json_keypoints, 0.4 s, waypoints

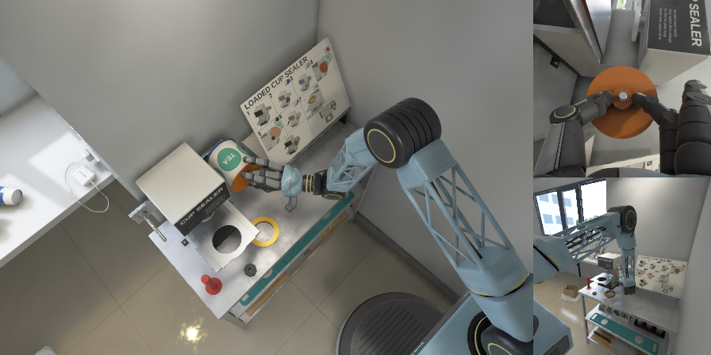R 851 116 190, 75 66 -6, 1 8 100, 28, tips 0 -26 174, 30 108 171, 0 25 177, -30 94 176. Base. Camera 361 377 1281, 38 -25 -89, -65 -75 -7
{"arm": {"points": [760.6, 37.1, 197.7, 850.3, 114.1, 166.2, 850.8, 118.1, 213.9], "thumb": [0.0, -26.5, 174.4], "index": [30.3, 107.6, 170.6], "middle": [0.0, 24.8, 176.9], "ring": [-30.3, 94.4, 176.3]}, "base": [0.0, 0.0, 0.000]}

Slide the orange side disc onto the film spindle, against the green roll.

{"arm": {"points": [762.9, 36.9, 198.9, 852.3, 113.8, 165.1, 853.0, 118.5, 215.7], "thumb": [0.0, -27.5, 174.4], "index": [30.3, 107.1, 171.3], "middle": [0.0, 25.7, 177.6]}}
